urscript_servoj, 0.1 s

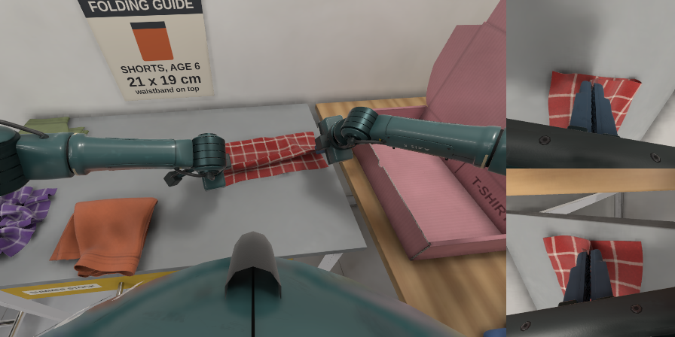R joints 73 40 -97 85 -127 46 -44, 602 -192 812, 52 12 -85, -82 -22 -53, 4. L joints 72 28 -100 99 -142 78 9, 516 109 815, 51 14 -85, 82 22 53, 2. Torso joints 389. Base. Head 0 50. Camera 106 0 1312, 64 0 -76, 0 -100 0
servoj([1.2724, 0.6995, -1.6903, 1.4814, -2.2093, 0.8113, -0.7666]) # right
rq_move(247) # right
servoj([1.2621, 0.4809, -1.7440, 1.7305, -2.4729, 1.3578, 0.1491]) # left
rq_move(250) # left
set_torso([0.389])
set_base([0.000, 0.000, 0.0000])
set_head([0.0002, 0.8710])

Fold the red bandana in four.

servoj([1.2697, 0.7000, -1.6911, 1.4799, -2.2115, 0.8086, -0.7665]) # right
servoj([1.2593, 0.4802, -1.7457, 1.7340, -2.4793, 1.3595, 0.1552]) # left
rq_move(248) # left
set_base([0.000, 0.000, 0.0001])
